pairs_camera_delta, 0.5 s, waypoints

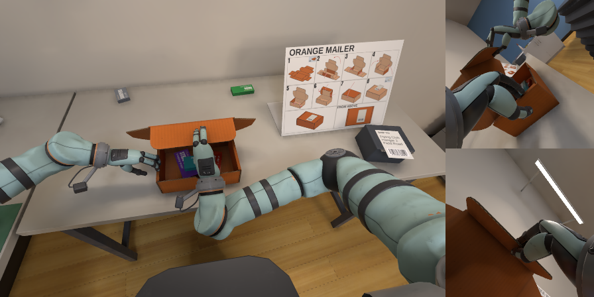R -58 -36 500, -15 -67 72, -1 -73 -68, 0, tips 13 33 104, 18 44 106, 3 45 105. L -208 62 581, 37 48 80, -90 39 19, 30, tips 13 -18 104, 18 -61 105, 3 -61 105. Base. Head -8 49. Camera 586, 1 -60 -80

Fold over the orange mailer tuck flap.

R: position x=-1 y=-1 z=+0 rotation rx=+0.3 ry=-0.1 rz=+0.1 thumb thumb_x=+2 thumb_y=+19 thumb_z=-8 index index_x=-2 index_y=-18 index_z=-8 middle middle_x=+1 middle_y=-8 middle_z=-3 | L: position x=+0 y=-1 z=+0 rotation rx=+0.0 ry=+0.2 rz=-0.2 grip=-2 thumb thumb_x=+0 thumb_y=+0 thumb_z=+0 index index_x=+0 index_y=+0 index_z=+0 middle middle_x=+1 middle_y=+4 middle_z=-1 | base forward=+0 left=+0 turn_left=+0.0
